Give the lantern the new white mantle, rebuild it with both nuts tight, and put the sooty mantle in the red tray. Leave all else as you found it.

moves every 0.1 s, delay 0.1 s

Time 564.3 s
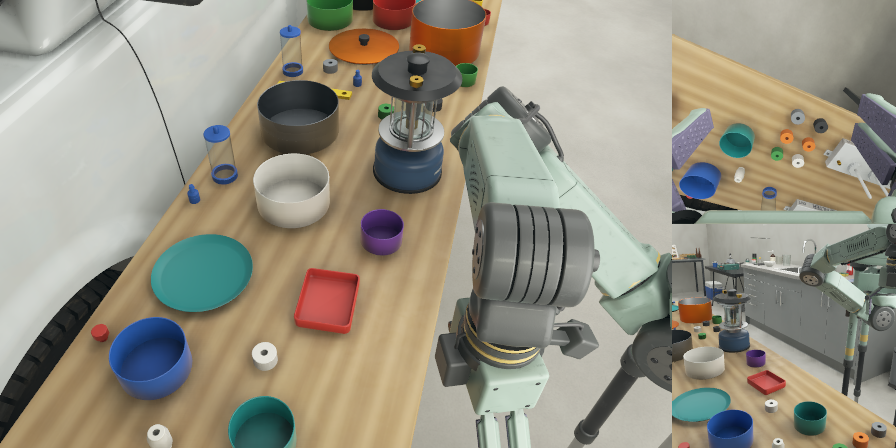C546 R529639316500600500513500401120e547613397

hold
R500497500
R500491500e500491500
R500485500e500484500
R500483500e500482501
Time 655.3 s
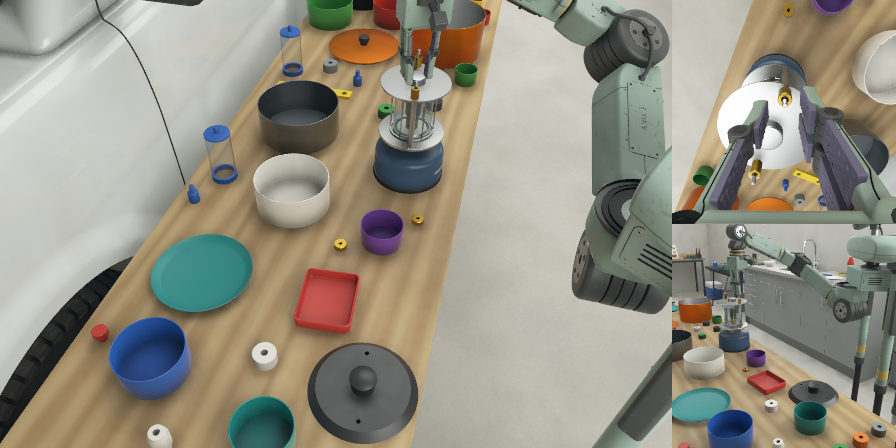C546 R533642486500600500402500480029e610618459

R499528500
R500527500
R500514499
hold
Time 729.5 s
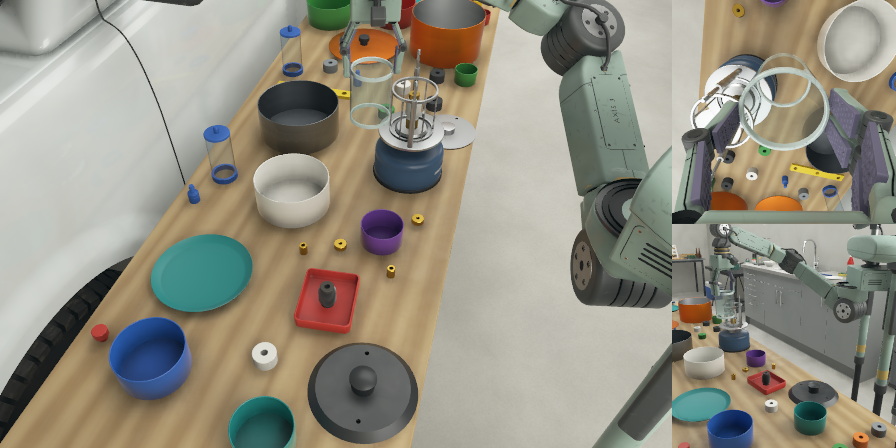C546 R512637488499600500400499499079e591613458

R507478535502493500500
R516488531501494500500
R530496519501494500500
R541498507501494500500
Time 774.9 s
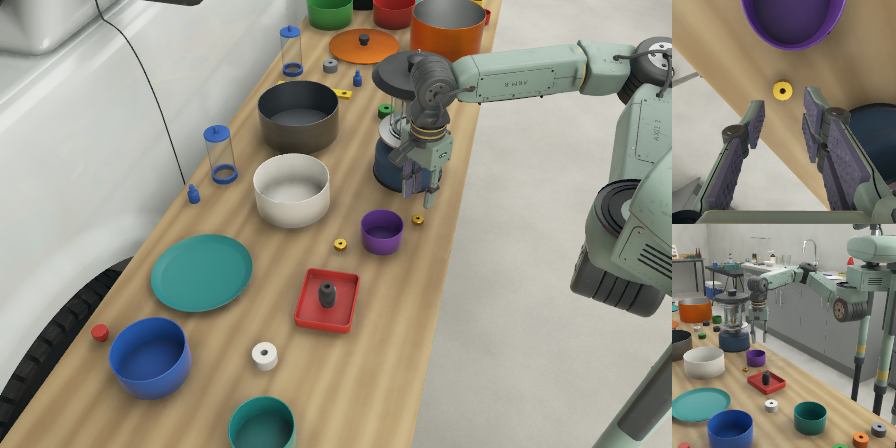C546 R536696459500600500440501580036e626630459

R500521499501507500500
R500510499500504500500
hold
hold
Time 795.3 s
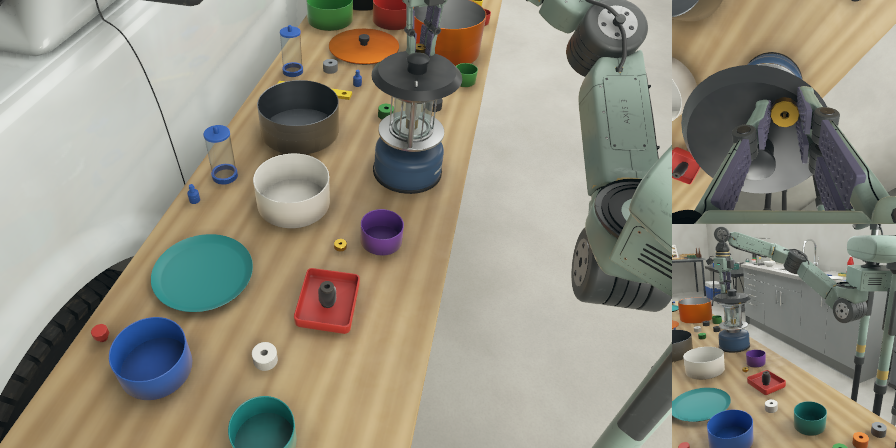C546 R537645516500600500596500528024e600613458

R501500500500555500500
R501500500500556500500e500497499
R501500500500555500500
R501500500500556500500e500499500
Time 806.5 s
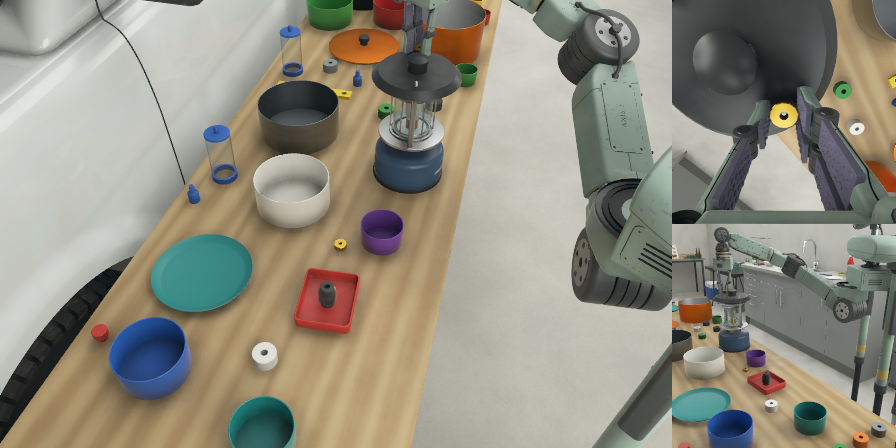C546 R537645516500600500438500579023e600619461

R500500499500559500500
R500500499500558500500
R500500499500559500500
R500500499500560500500
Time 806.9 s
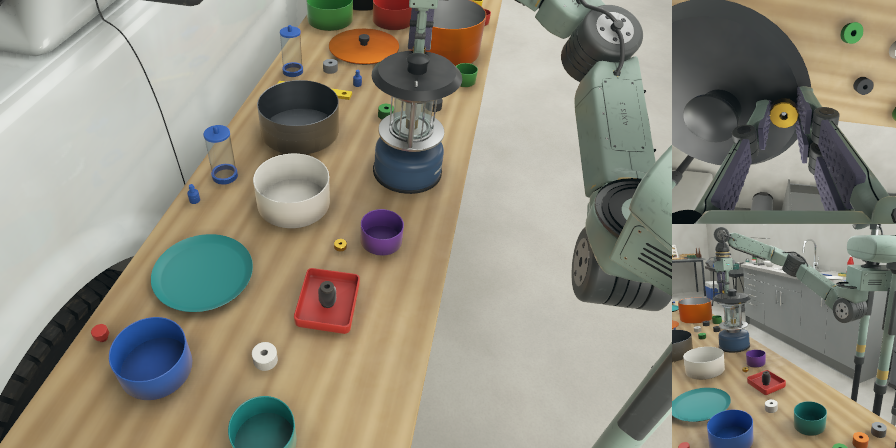C546 R537645516500600500525500597023e600617460

R500500499500559500500
R500500499500558500500
R500500499500559500500
R499500499500559500500
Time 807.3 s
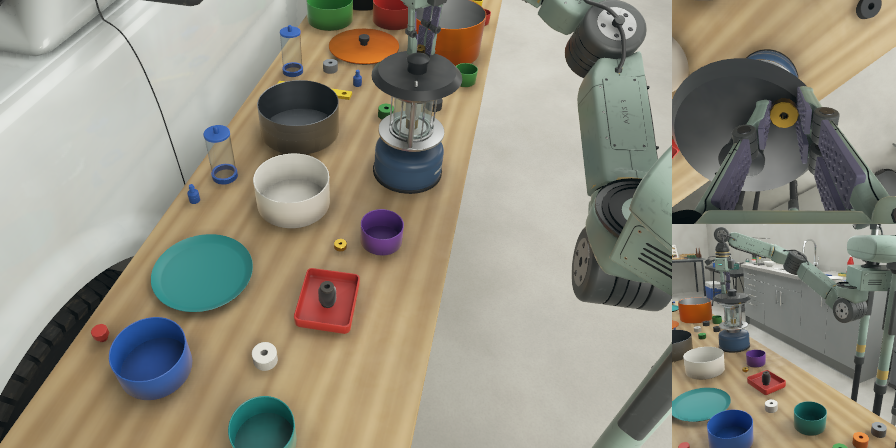C546 R537645516500600500589500546023e600614458

R499500499500555500500
R499500499500535500500
R499500499500515500500
hold
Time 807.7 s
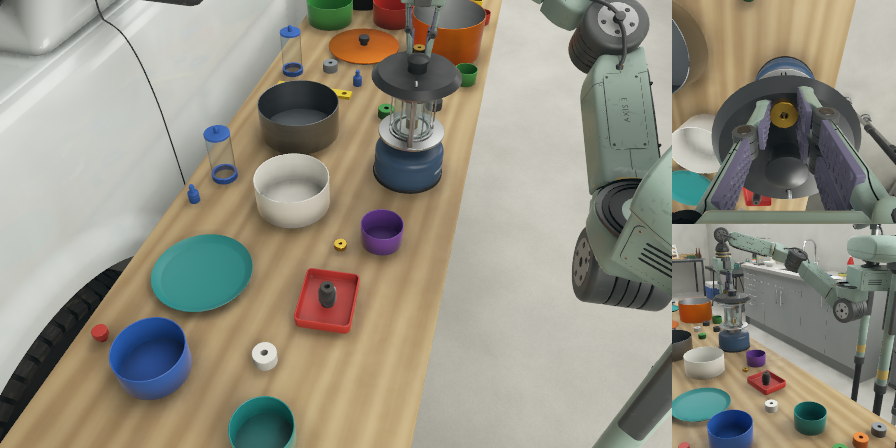C546 R537645516500600500597500476023e600611457

hold
R499500499500514500500
R499500499500529500500e500501500
R499500499500536500500
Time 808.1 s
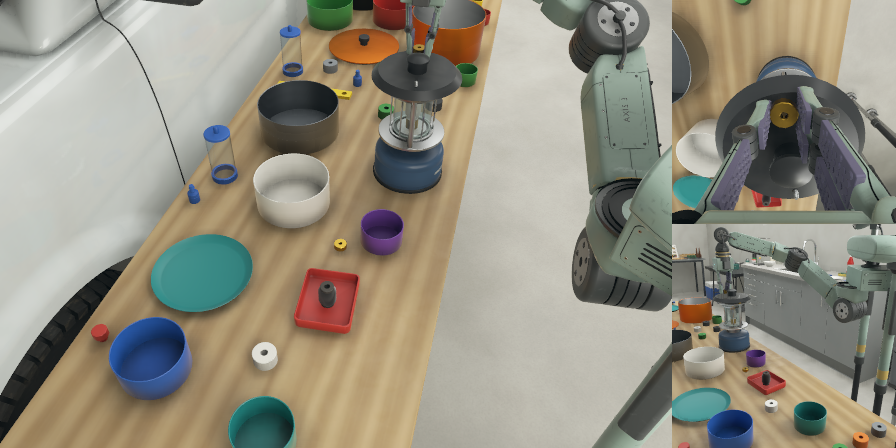C546 R537645516500600500595500468023e600611457

R499500499500534500500
R499500499500522500500
R499500499500510500500
hold
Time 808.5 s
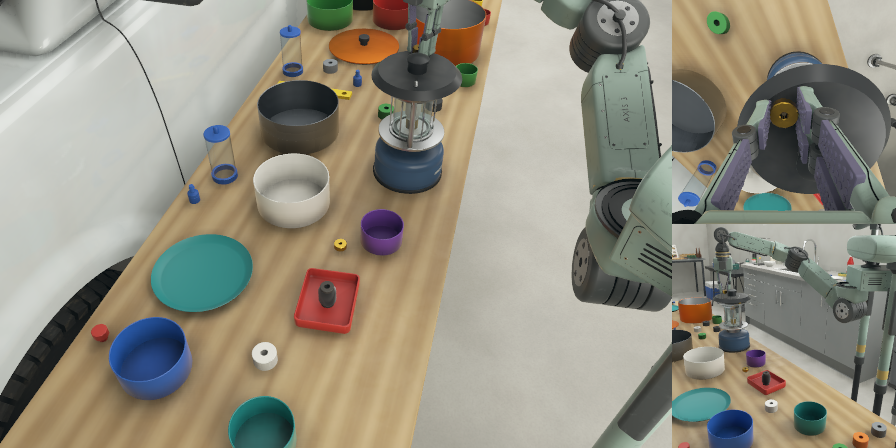C546 R537645516500600500572500430023e600610456

hold
R499500499500516500500
R499500500500530500500e501505502
R499500500500525500500
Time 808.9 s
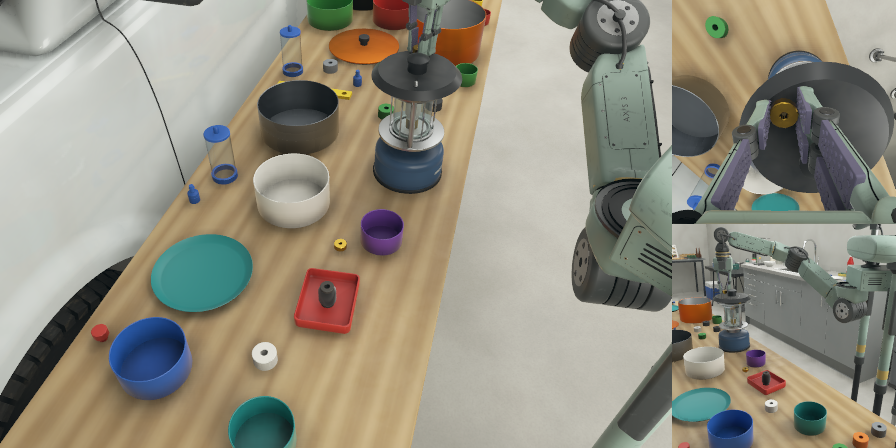C546 R537645516500600500565500424023e600610456

hold
hold
hold
R499500500500501501513
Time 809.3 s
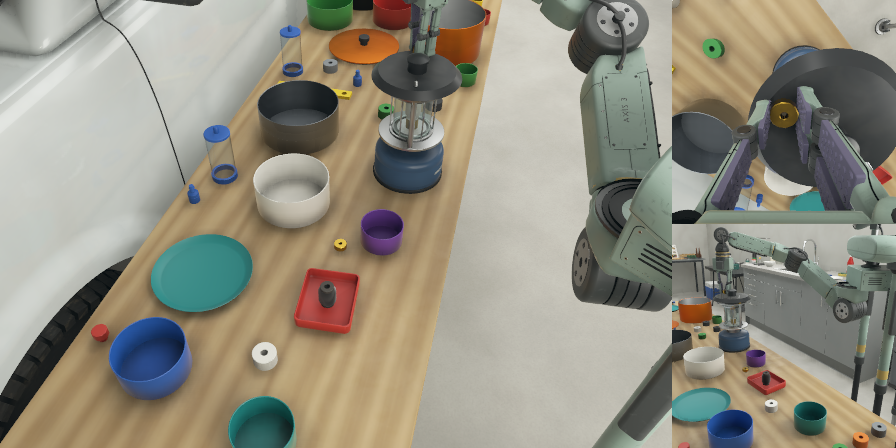C546 R537645516500600500547500412023e600611457

hold
hold
hold
hold
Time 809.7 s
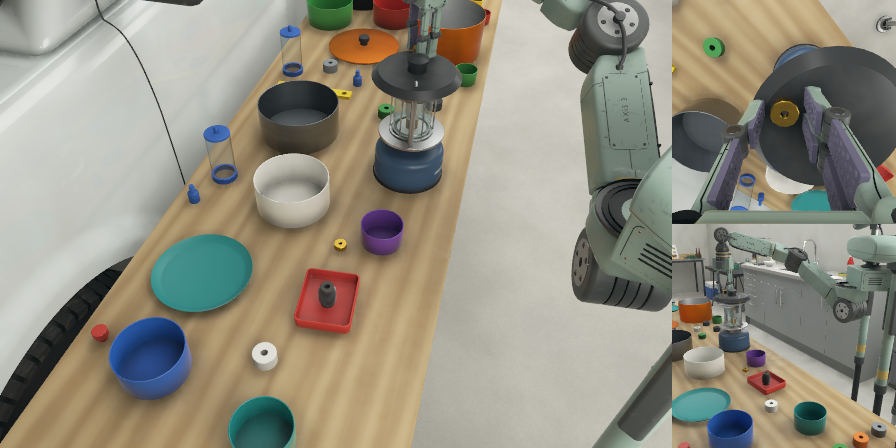C546 R537645516500600500546500411036e600611457

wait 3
R500500500500481500500
R500500500500463500500
R500500500500453500500
R500500499500453500500
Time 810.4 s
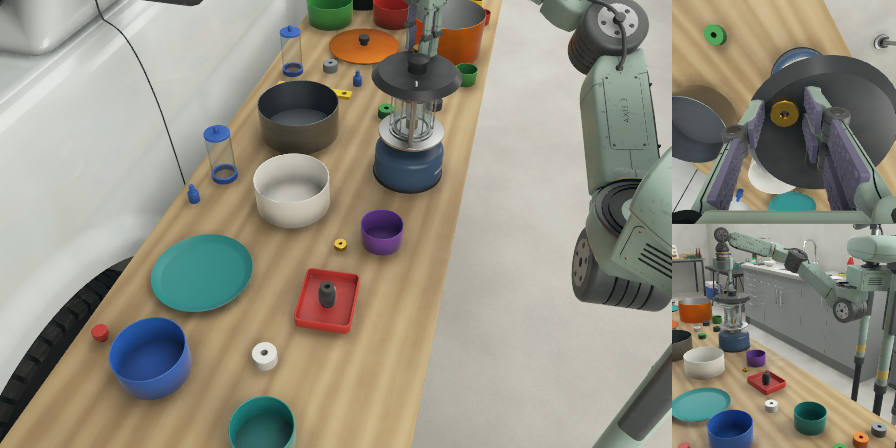C546 R537645516500600500566500425036e600612458

R500501500500453500500
R500501500500453500500
R500500500500453500500
R500498500500456500500
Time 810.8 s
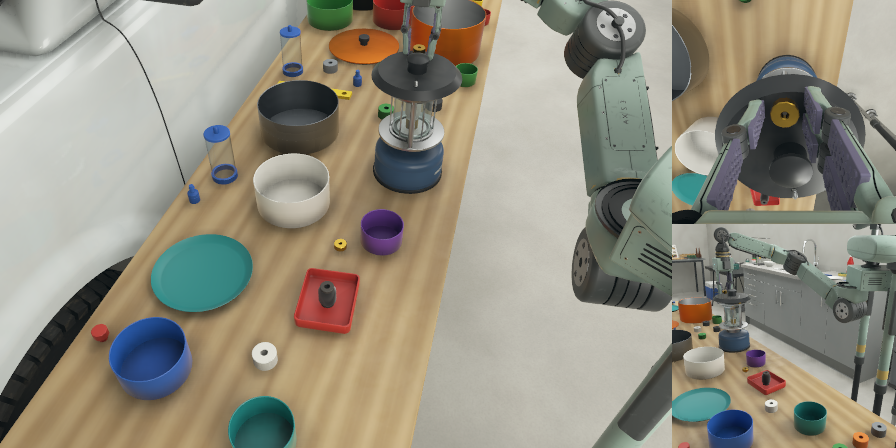C546 R537646516500600500598500482036e600615459

R500490500501472500500
R500482500501487500500
R499476498500494500500
R498478496500492500500
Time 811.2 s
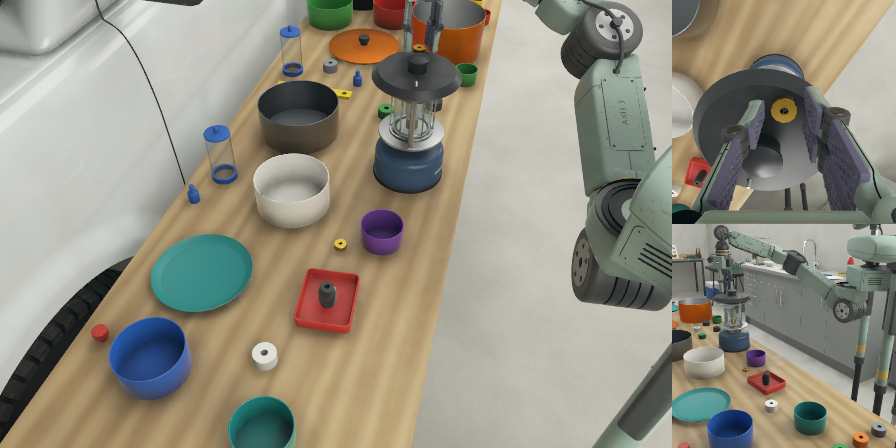C546 R537642516500600500597500525036e599615459

R494484489500489500500
R489491480500486500500
R483497470500483499500
R480500465500482500500
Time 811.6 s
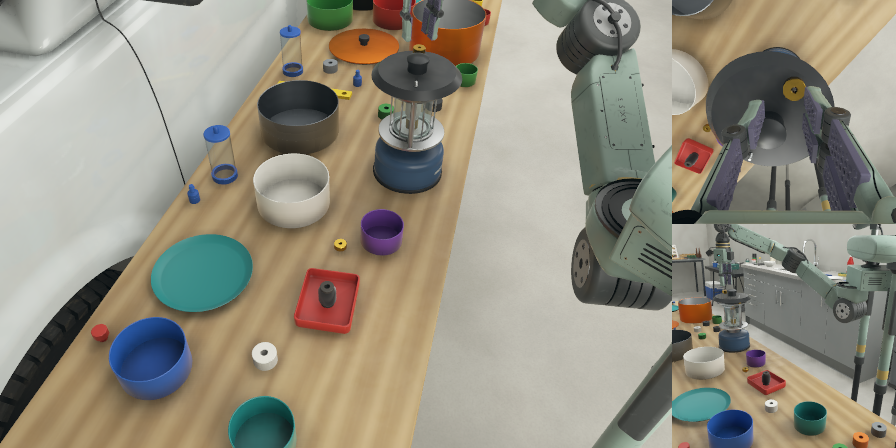C546 R535635511500600500592500539036e597612457

R478502461500481500500
R478504460499481500500
R478506460499480500500
R478509461499480500500
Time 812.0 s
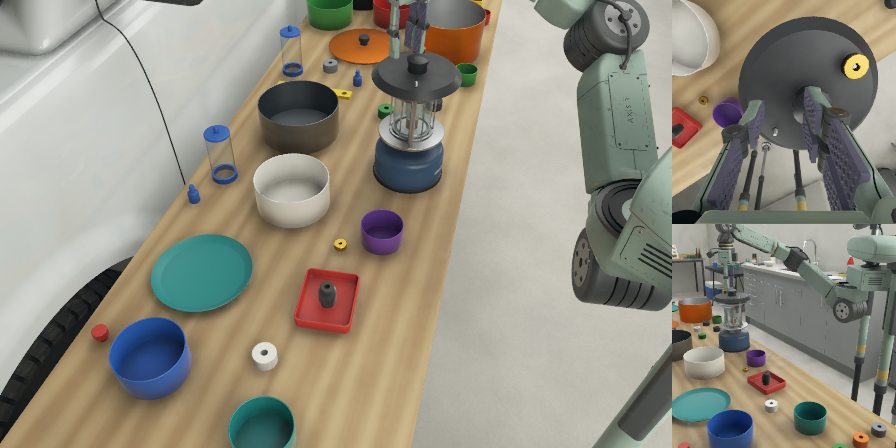C546 R527635498500600501581499559036e599611457

R479514463500481500500
R479518464499481500500
R481522467499481500500
R482526468499480500500
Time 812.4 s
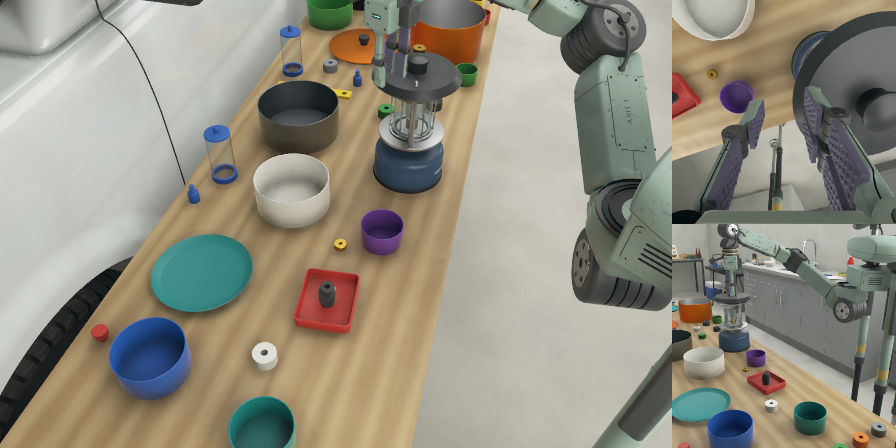C546 R518641480501600501558499581036e598613458

R484532471499480501500
R485534473499480501500e495521510
R486536475500480500500e494523510
R486537476500480500500
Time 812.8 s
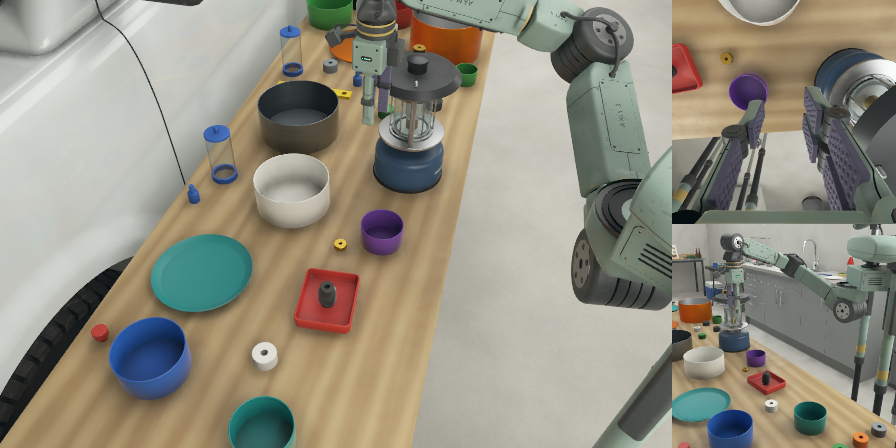C546 R512651469500600500537500593036e597619461

R487537476499481500500
R487537476499481500500
R487536476500481500500
R487537476500481500500
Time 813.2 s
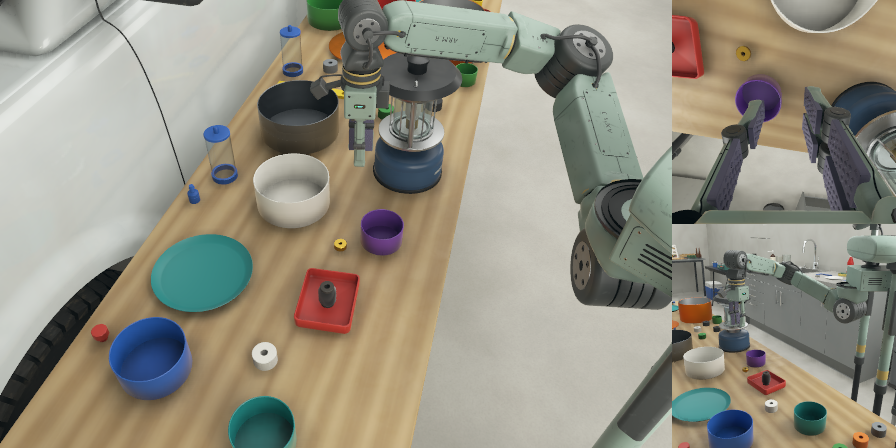C546 R505668458500600500506500600036e593628465

R486538476500480500500
R487538477500480501500
R488538479500480501500
R490538481499481500500
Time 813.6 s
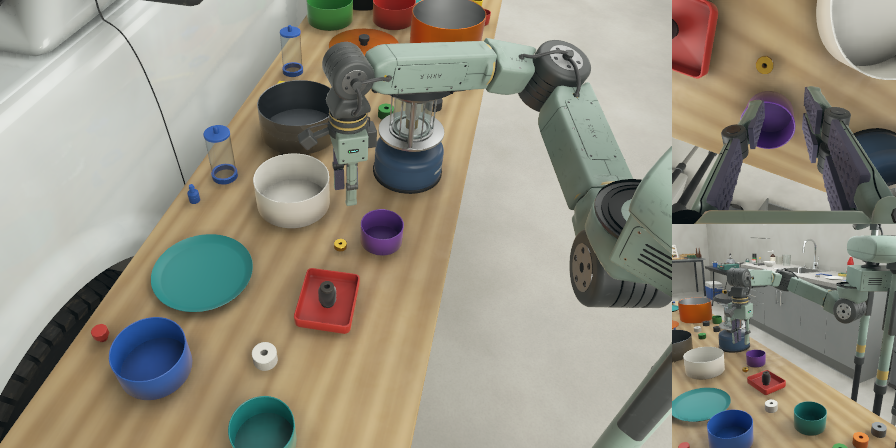C546 R500684448501600501478500598036e587636467

R492537487499483500500
R495534491500485500500
R498526495500489501500
R499517497500492500500
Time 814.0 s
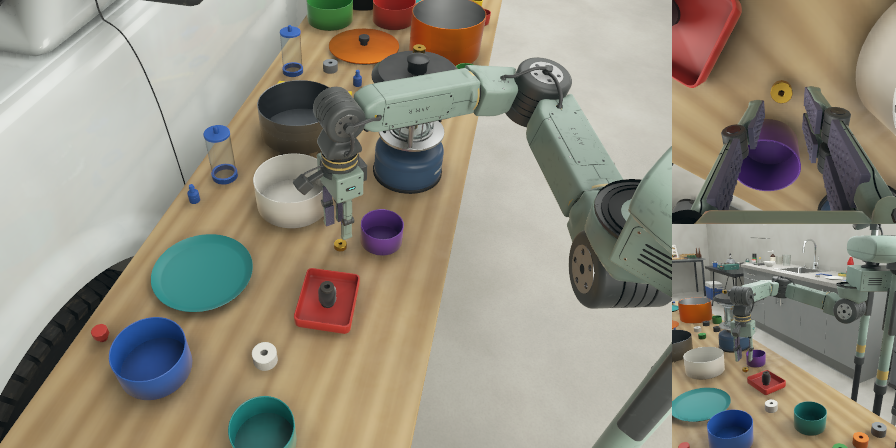C546 R497699442501600500454500589036e583644468

R500509499
hold
hold
hold
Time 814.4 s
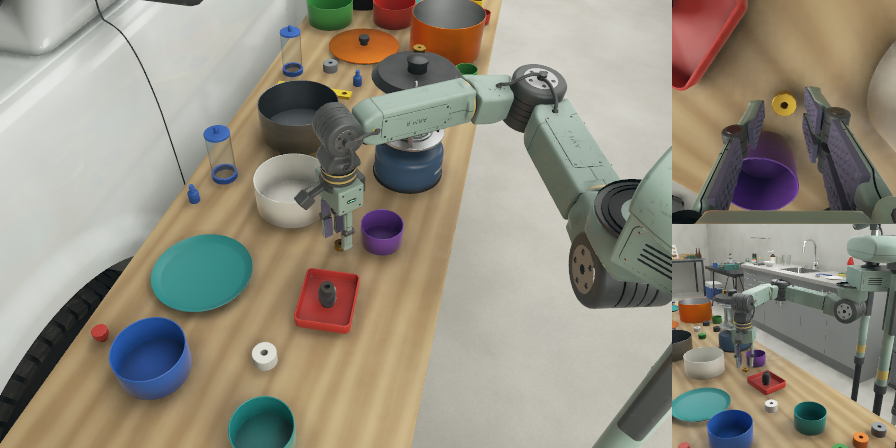C546 R497704441501600500448500585036e582647468

hold
R500508500500500501500
R500515500
R501516501
R500510501
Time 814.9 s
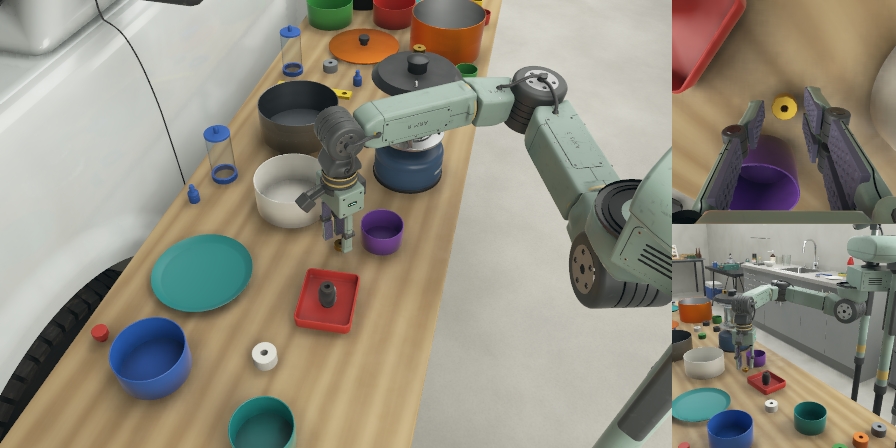C546 R497707441500600500448500585036e583648468

R500504500
hold
hold
R500500500500500500482
hold
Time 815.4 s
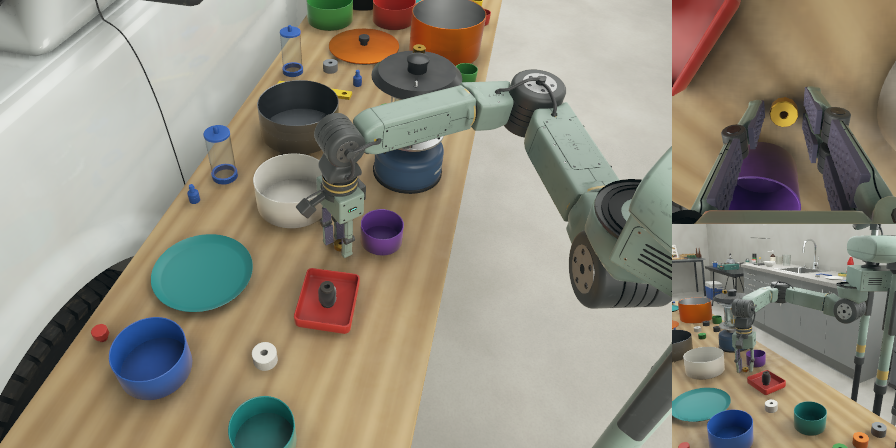C546 R497709441500600500448500586036e583649468

R500501500
hold
hold
hold
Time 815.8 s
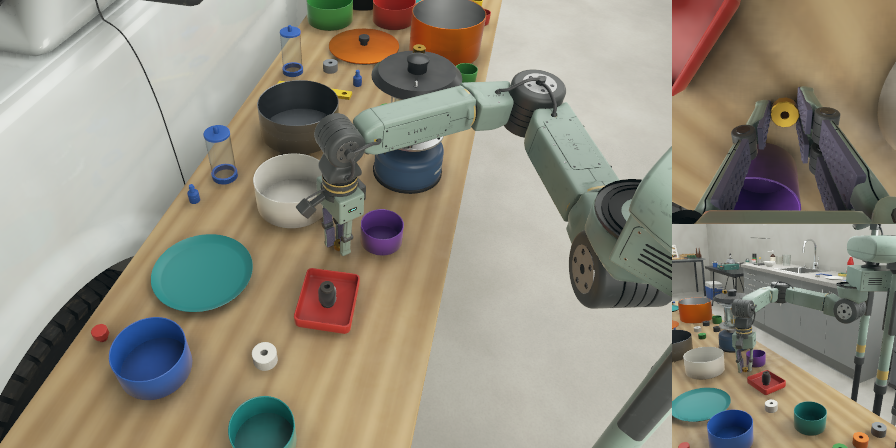C546 R497709441500600500448500586024e583649468

hold
R500500500500500500492
hold
hold
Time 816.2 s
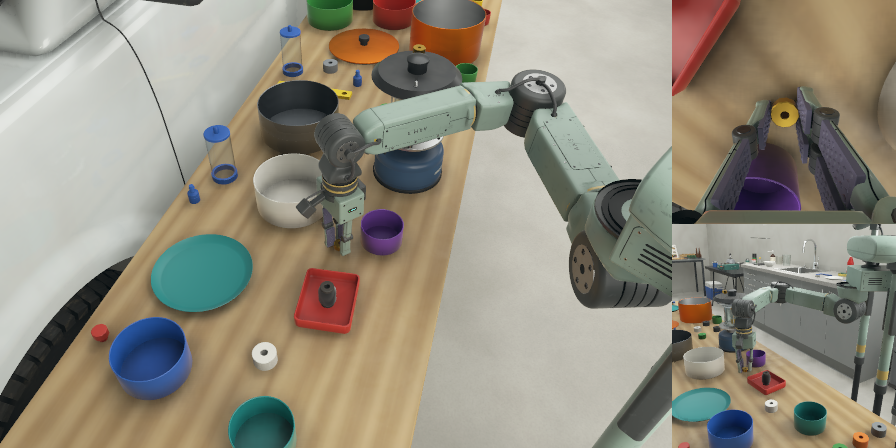C546 R497709441500600500448500586023e583649468

hold
hold
R500491500500496500500
R500481500500492500500
R501471501500487500500
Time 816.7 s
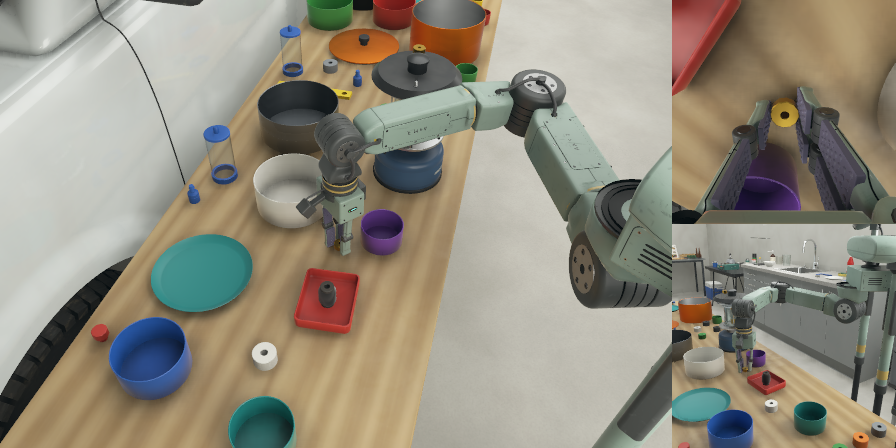C546 R497708441500600500446500584023e583649468

R502466502500483500500
R505464505500481500500
R507466508500481499500
R510466512500480500500
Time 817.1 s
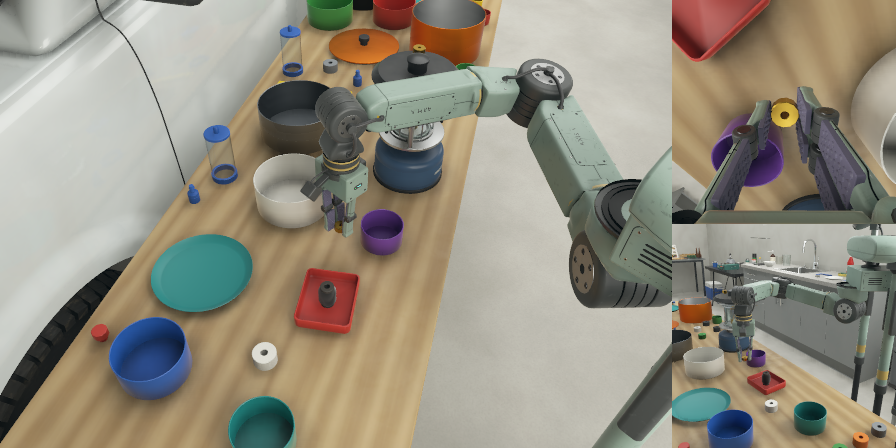C546 R498696442499600500430500571023e584643468

R512468514500480500500e513484498
R514470517500481500500e516477496
R514471518500481499500
R515472519500481500500
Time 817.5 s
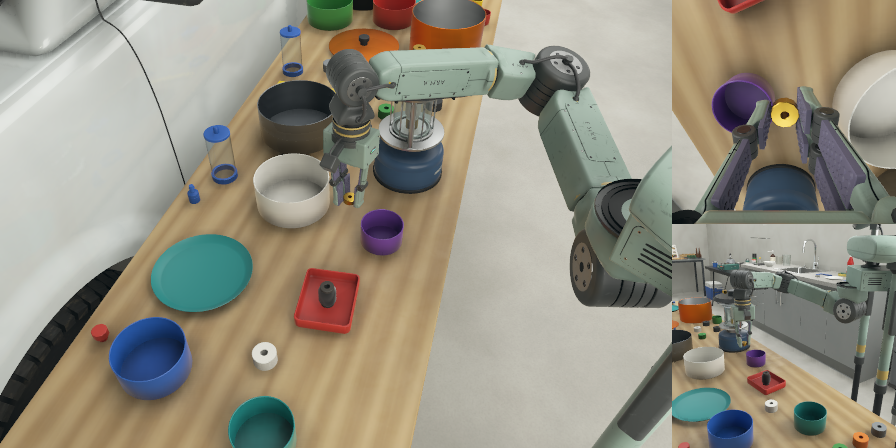C546 R501684447499600500414500551023e590636467

R515472519500480500500e516485496
R516471519501480500500e517478493
R516471519501481499500e514482494
R516471519500480499500e511492497
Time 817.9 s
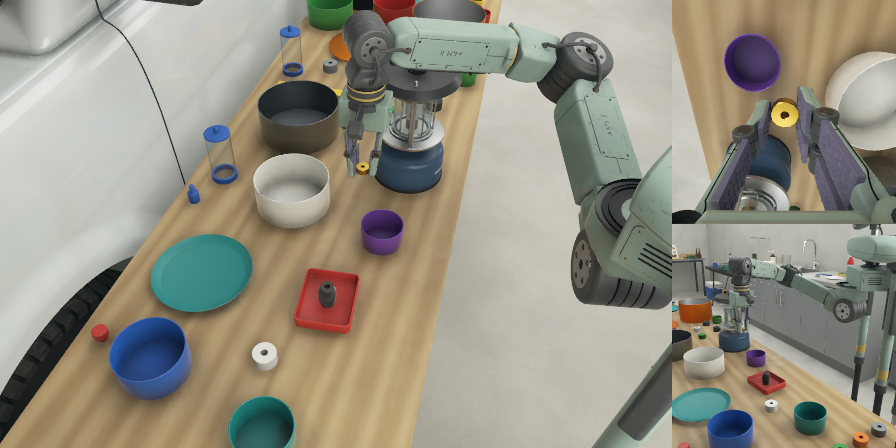C546 R508670456499600500403499523023e596630465

R515472519500481500500e509495498
R516472519500480500500e510490496
R516472519500480500500e512481492
R516472519500481500500e510483492
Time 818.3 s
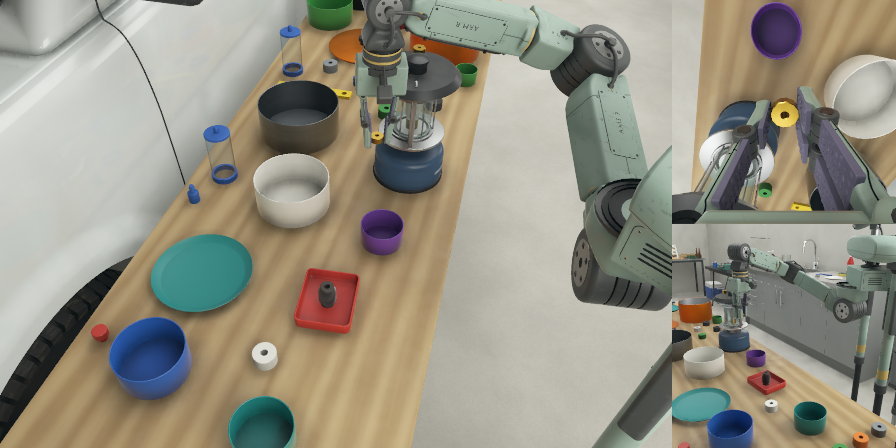C546 R515659464499600500400499495023e601626464

R516472520501481500500
R517473520501480500500
R517475520501480499500
R518477522500480499500e507487493
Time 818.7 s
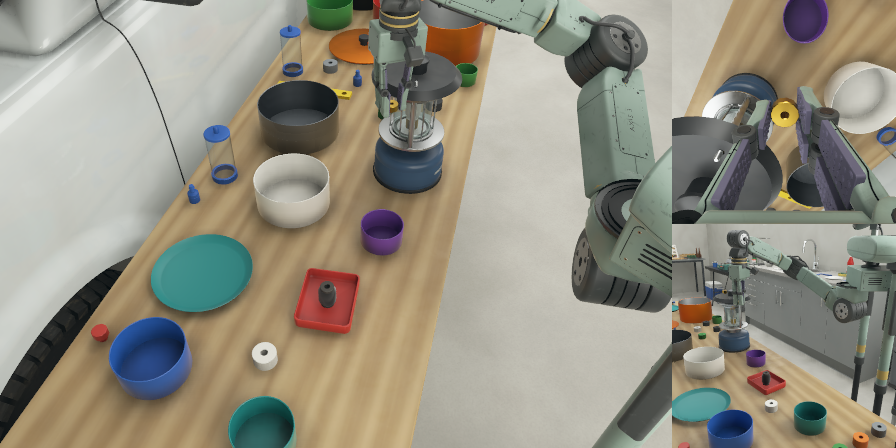C546 R521647472499600500405499468023e604621461

R519479523500481500500e508485492
R519483523500482500500e508491495
R517488521501484500500e506497498
R513494517501487500500e504498499
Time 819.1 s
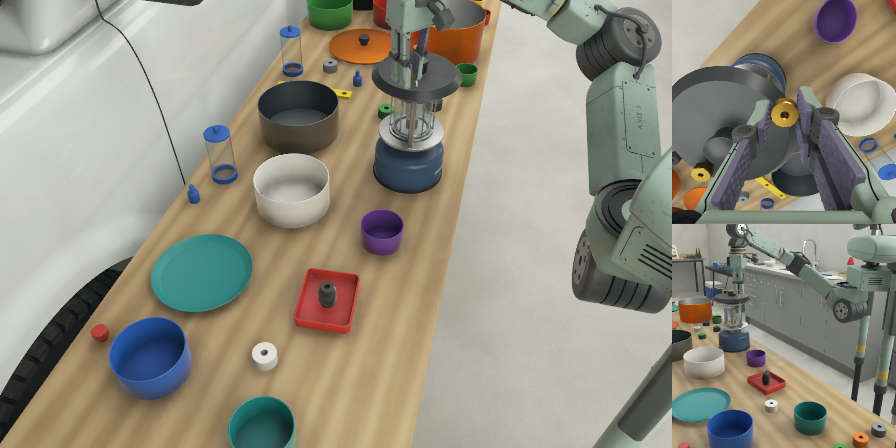C546 R529638481499600500417499444023e607617459

R509499510500490500500e504500499
R504505505500492499500
R502508502500494499500
R500507500500496500500
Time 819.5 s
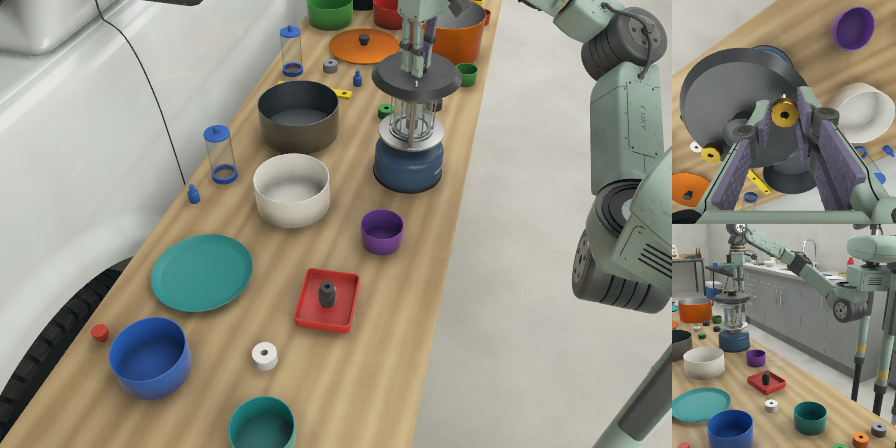C546 R533637486500600500428500431023e609617459

R500503500
hold
hold
R500502500
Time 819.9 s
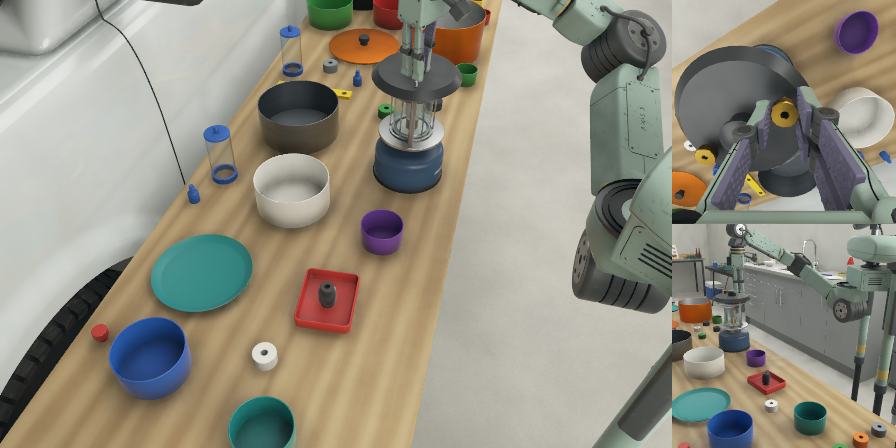C546 R533639486500600500430500429023e610619460

R499504500
R499507500
R500509500
R500510500
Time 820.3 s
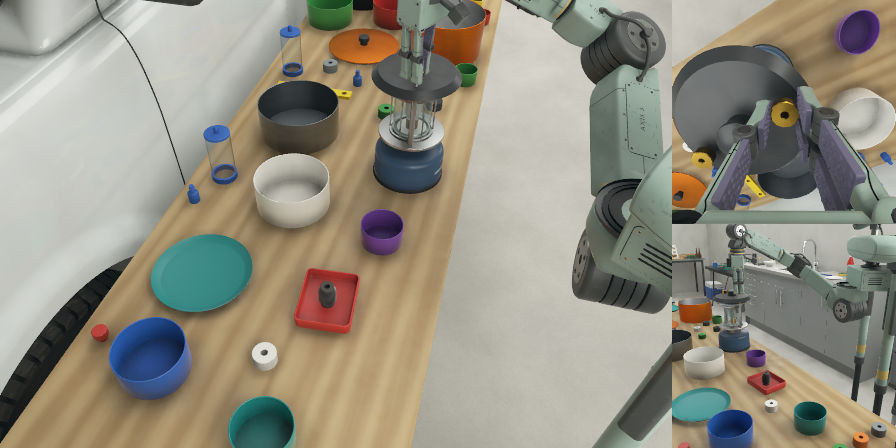C546 R533641486500600500430500429023e610619460

R500509500
R500506500
hold
R500501500
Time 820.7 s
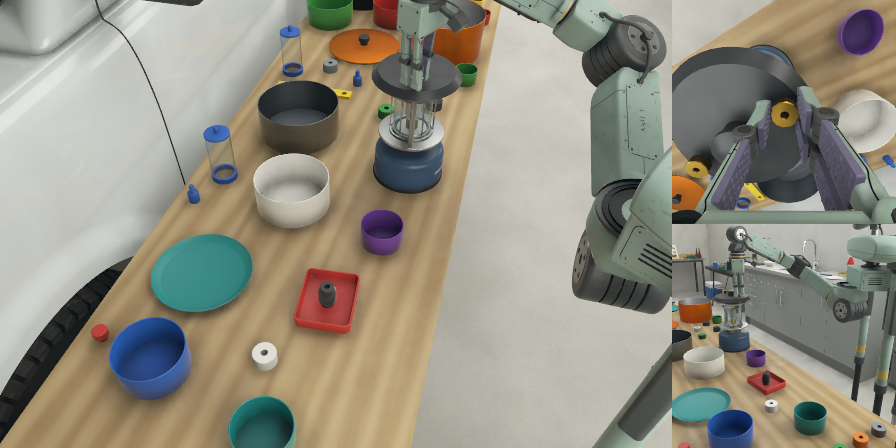C546 R533644486500600500430500429023e611621460

hold
R500501500500504500508
R500501500500522500500
R500501500500542500500
R500501500500554500500
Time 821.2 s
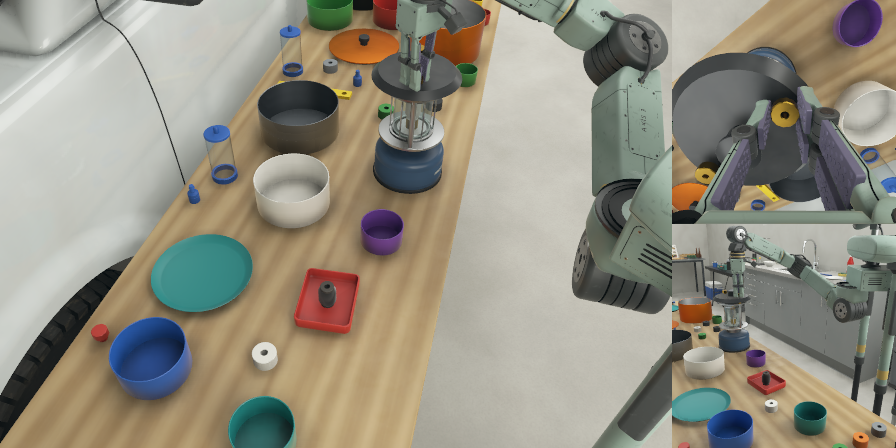C546 R533644486500600500417500444024e611621460

R500501500500556500500
R500501500500557500500
R500501500500555500500e503481489
R500501500500556500500e501487493
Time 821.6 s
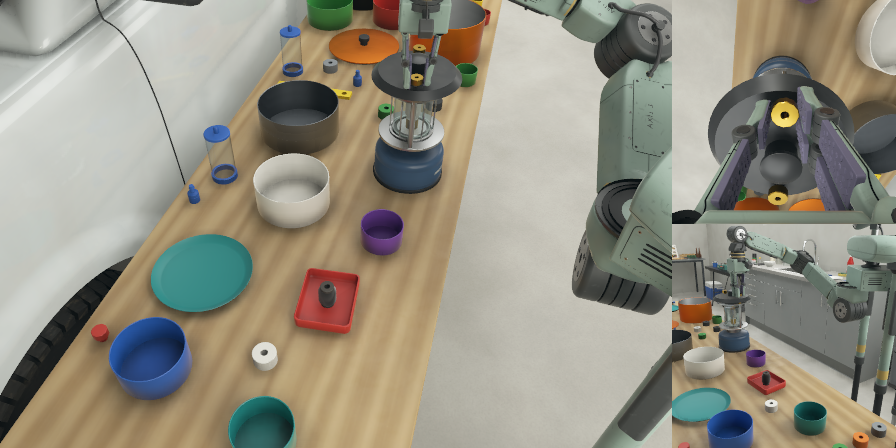C546 R533644486500600500402500519024e613615457

R500501500500556500500e500494497
R500501500500556500500e499500500
R500501500500555500500e499500500
R500501500500555500500e499501501
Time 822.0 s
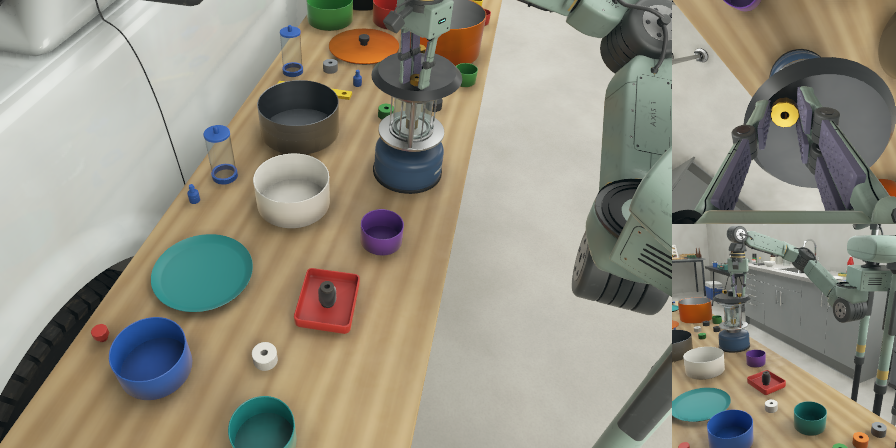C546 R533644486500600500444499583024e613611455

R500501500500556500500e500500500
R500501500500555500500e500497498
R500501500499556500500e500499500
R500501500499556500500e500503502
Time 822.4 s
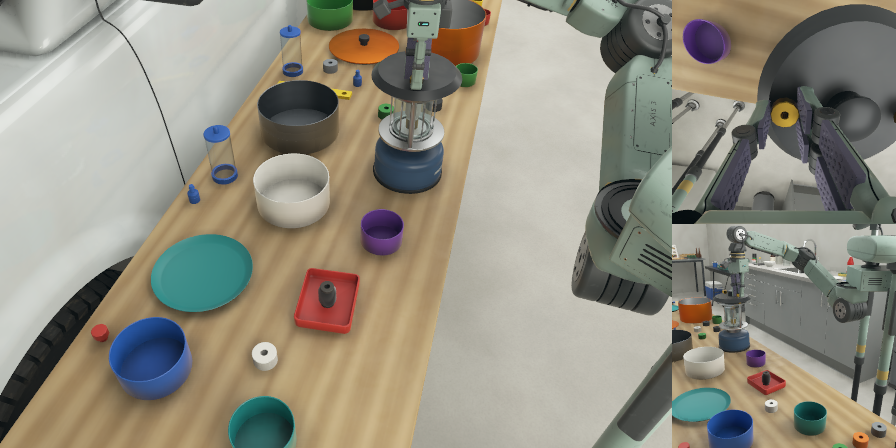C546 R533644486500600501509499600024e613611455

R500501500500555500500e500503502
R500501500500556500500e500498498
R500501500500555500500e500499499
R500501500500556500500e500499499
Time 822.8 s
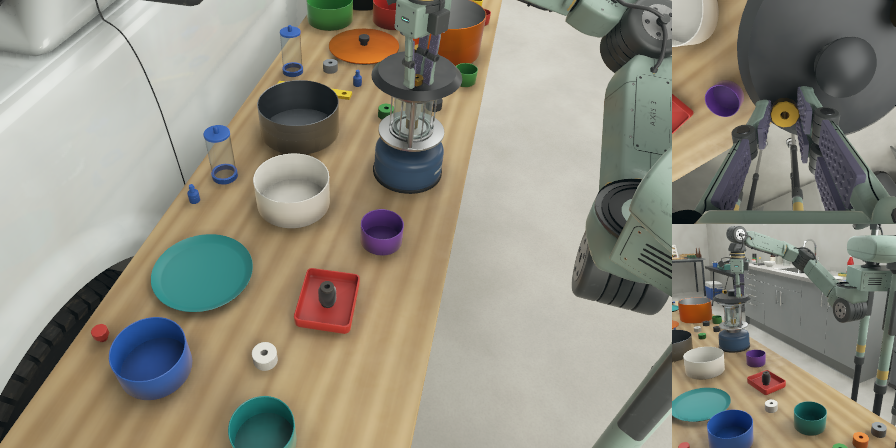C546 R533644486500600500583500556024e613611455

R500501500500556500500e500501501
R500501500499556500500e501500500
R500501500499555500500e500501501
R500501500500556500500e501499499
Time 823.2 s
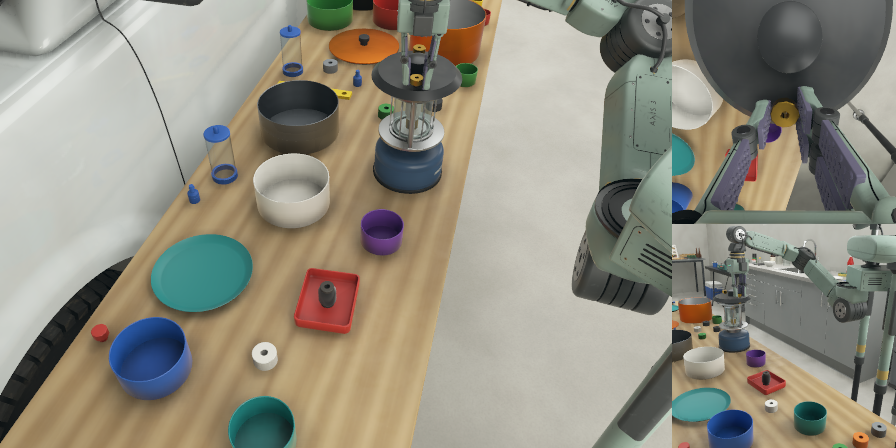C546 R533644486500600500600500491024e613611455

R500501500500556500500e501502501
R500501500500556500500e501500500
R500501500500556500500e500502501
R500501500500557500500
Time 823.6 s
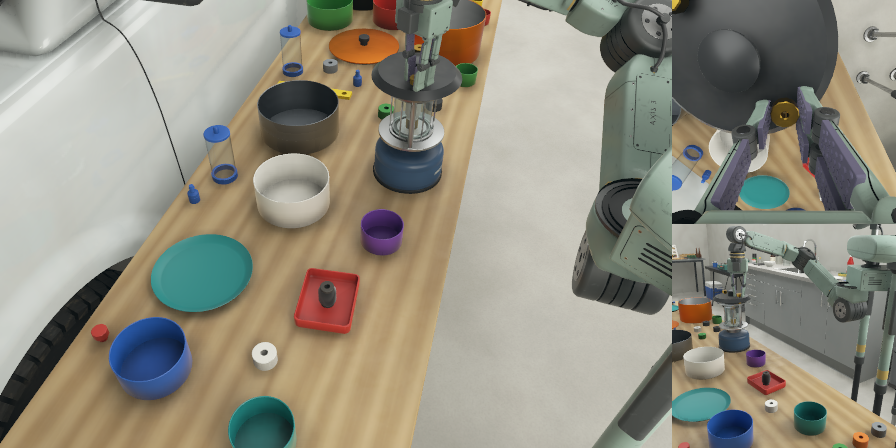C546 R533644486500600500556500417024e613611455

R500501500500549500510
R500501500500510500500
R500500500500469500500
R499500500500446500500e498520512
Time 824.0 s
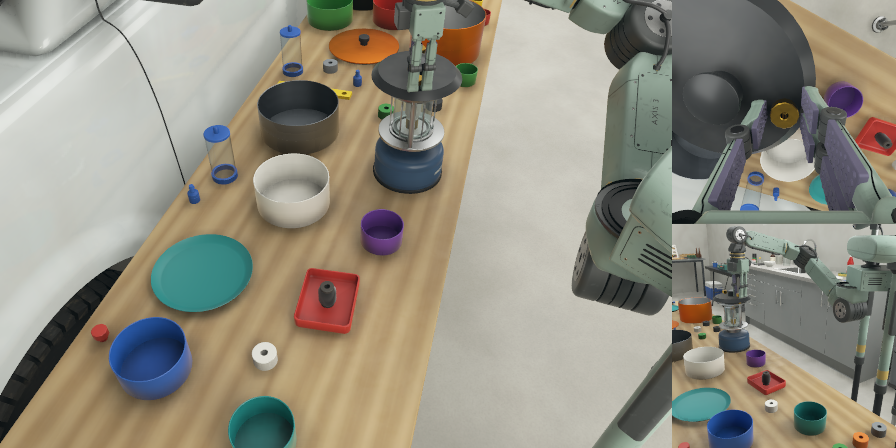C546 R533645486500600500520500402034e613609453

R500500500500441500500
R500500500500441500500
R500500500500441500500
R499500499500441500500
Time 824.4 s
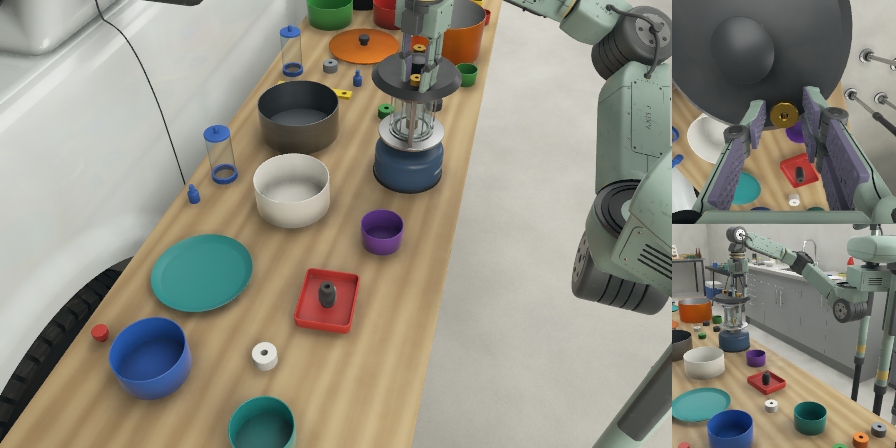C546 R533645486500600500586500449034e612616458

R500500500500442500500e498506504
R500500500500442500500
R500500500500440500500e500499500
R500501499500440500500e499499500
